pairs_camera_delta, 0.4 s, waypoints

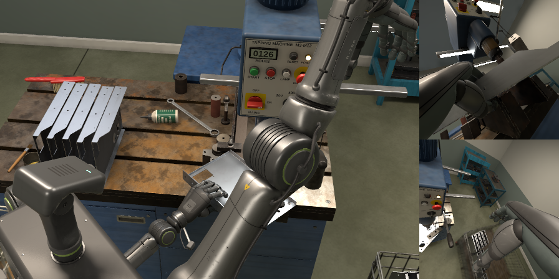R 322 -159 979, -1 75 66, 77 -41 48, 114, tips 18 -13 147, 25 124 148, 5 125 149, -15 125 145, -33 123 122. L 42 212 1707, 67 -5 74, -35 85 38, 18, tips 19 -33 147, 25 -75 148, 5 -64 145, -15 -71 144, -33 -87 130. Camera 1400, 1 -75 -66

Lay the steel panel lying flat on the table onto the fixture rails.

R: position x=+0 y=+0 z=+0 rotation rx=+0.1 ry=+0.0 rz=-0.1 | L: position x=-19 y=+10 z=-12 rotation rx=-6.5 ry=-0.7 rz=+12.6 grip=+35 thumb thumb_x=-1 thumb_y=+12 thumb_z=+0 index index_x=+0 index_y=-19 index_z=+2 middle middle_x=+0 middle_y=-26 middle_z=+4 ring ring_x=+0 ring_y=-19 ring_z=+0 little little_x=+0 little_y=-13 little_z=+0
